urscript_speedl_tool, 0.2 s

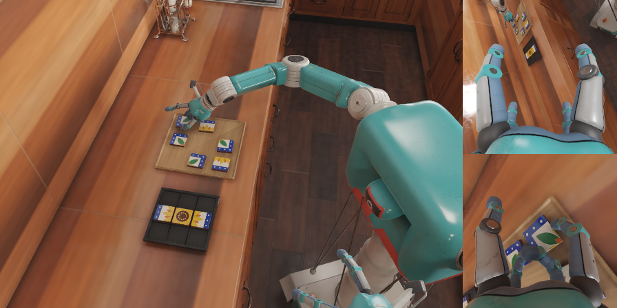R -165 1047 1012, -65 75 9, 74 66 -11, 46, tips 0 -76 122, 31 0 125, 0 -17 79, -30 0 125. L 177 700 259, -34 67 66, 92 37 10, 126, tips 0 73 123, 73 0 123, 0 -73 123, -73 0 123. Base. Camera 1076, 0 77 63, 100 0 0

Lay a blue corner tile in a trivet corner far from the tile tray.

speedl(in_tool([-0.154, -0.045, -0.060, 0.03, 0.03, 0.03]), a=5) # right
rq_move(162) # right
set_thumb([0.000, 0.000, 0.000]) # right
set_index([0.000, 0.000, 0.000]) # right
set_middle([0.000, 0.000, 0.000]) # right
set_ring([0.000, 0.000, 0.000]) # right
speedl(in_tool([0.000, 0.000, 0.000, 0.00, 0.00, 0.00]), a=5) # left
rq_move(0) # left
set_thumb([0.000, 0.000, 0.000]) # left
set_index([0.000, 0.000, 0.000]) # left
set_middle([0.000, 0.000, 0.000]) # left
set_ring([0.000, 0.000, 0.000]) # left
set_base([0.000, 0.000, 0.00])
